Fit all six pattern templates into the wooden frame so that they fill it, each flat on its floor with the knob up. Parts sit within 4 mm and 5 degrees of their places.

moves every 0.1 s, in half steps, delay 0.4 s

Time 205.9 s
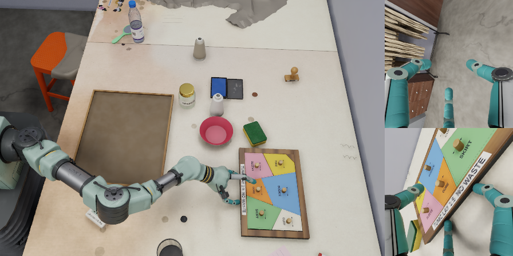C558 R548800371582557496443582503101t500442647i550528647m448528647e445744337 L181774480428561534565540565073t500545646i539478646m461478646e263791480

Ri495490500m507490500
Rm507490500
hold
Rm507490500
R516492496i494489500
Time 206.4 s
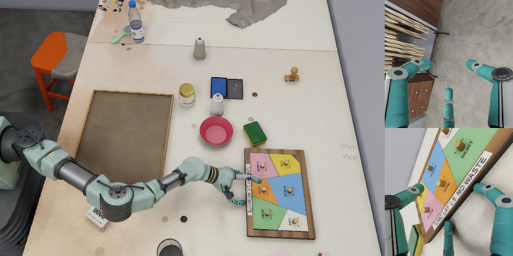C558 R551800372584554495446584503101t500442647i551529646m449529646e446745338 L181774480428561534565540565073t500545646i539478646m461478646e263791480

R522492496499500494500i494489501
R532490497499500490500m508490501
R540492498499500488500i493489501
R552492499501500486500
R562494500500500484500i492486501
R566494501500500484500m507487500
R565492503498500482500m506488500
R567490505498500480500i491488500
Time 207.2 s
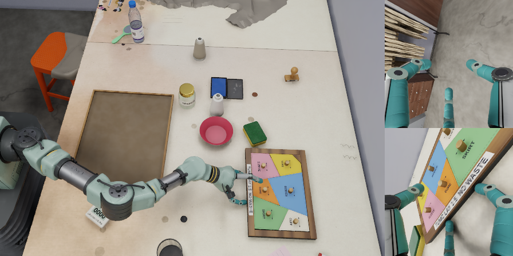C558 R554799372585553495447585503102t500442647i552531646m450531646e448746340 L180774481429561534565540565073t500545646i539478646m461478646e263791480

R567490507500500480500i490488500
R567490507500498480500
R563490508500498482500m505490500
R559490508498498484500i489487500
R555492506498498484500m504492500
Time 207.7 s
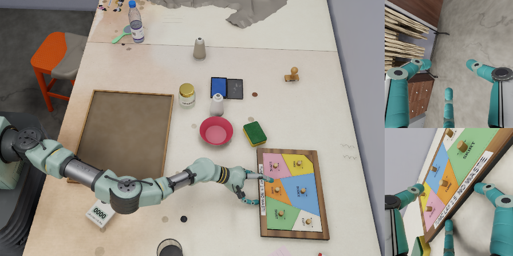C558 R565799372589546494454589503101t500442647i552529647m451528647e452752348 L181774481428561534565540565073t500545646i539478646m461478646e264791480

R549492507499498486500
R543490506499498488500i489487500m503494500
R535490507i488487500
R529488507499498492500m503496500
R523488506
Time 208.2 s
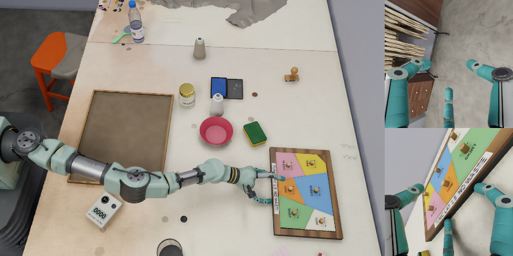C558 R576799373593538494463593502099t500442647i552529647m451526647e457758360 L181774481428561534565540565073t500545646i539478646m461478646e263791480

R519486504m503497500
Ri488488500m502498500
Rm502499500
R504488504i488487500
Rm502498500
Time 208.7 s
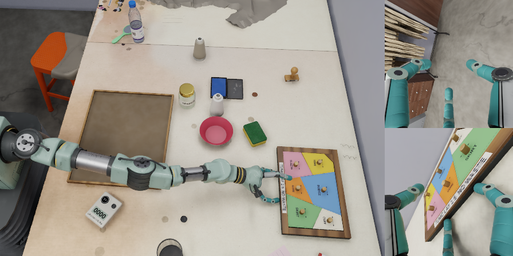C558 R582799374594534494466594502099t500442647i552529646m451525647e459761370 L181774480428561534565540565073t500545646i539478646m461478646e263791480

Ri488486500
Rm501499501
Rt500505500i490490500m506497500
R496494502500496498500t500512500i488491500m512494500
R490492501500496500500i489492500m511494500
R478488498500496502500t500508500i489493500m511494500
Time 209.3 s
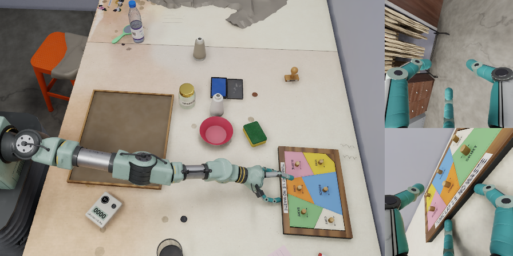C558 R583799373594534493466594502100t500442647i551530646m451527646e460761372 L181774480428561534565540565073t500545646i539478646m461478646e263791480

R465478495500498504500t500508500i489494500m511494500
R451466491501500508500t500511500i490494500m510494500
R439452492501500512500t500511500i490494500m510494500
R426446503502498516500t500512500i490494500m510494500
R417444518502498520500t500512500i490494500m510494500
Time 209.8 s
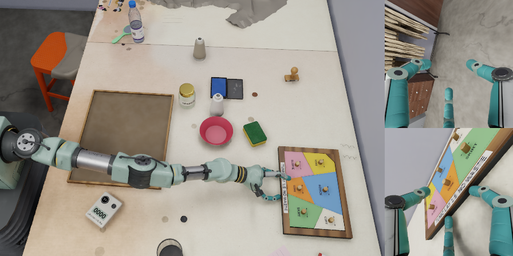C558 R581799374593536494464593502073t500455647i541524646m463521646e459758366 L181774481428561533565540565073t500545646i539478646m461478646e263791480

R403446534502498524500t500510500i490494500m504498500
R390448545501498526500i491495500m504498500
R379454555501498526500t500503500i496498500m503499500
R371462559500496524500m501499500
R370470561500496520500t500505498i495497498m505497498
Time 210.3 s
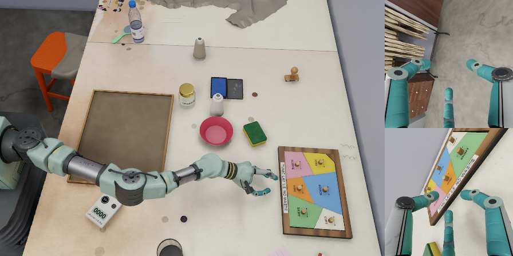C558 R567791375589545495455589503039t500474647i526515647m477513646e453747349 L181774480428561534565540565073t500545646i539478646m461478646e263791480

R368478562500496518500t500500499i498499500m501499500
R368484564500496516500t500499500
R370488567502496516500
R375490573502496516500
R380494581502496516500
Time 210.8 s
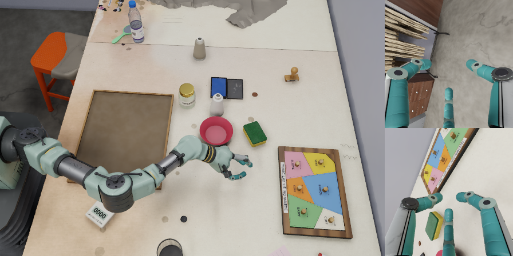C558 R544784387582558497442582502027t500479646i519511646m481511646e446733341 L181774480428561534565540565073t500545646i539478646m461478646e263791480

R388502590499496514500
R397512599499496514500
R408524608499498514500
R419534611501498514500
R431540608501498512500
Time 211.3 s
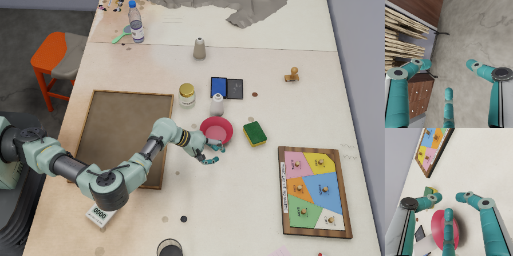C558 R520782402576565499435576501030t500477646i520512646m480511646e444726341 L181774480428561534565540565073t500545646i539478646m461478646e263791480

R444540598501498510500
R456534583501498508500e538538573
R468528566501498506500
R480516542
hold
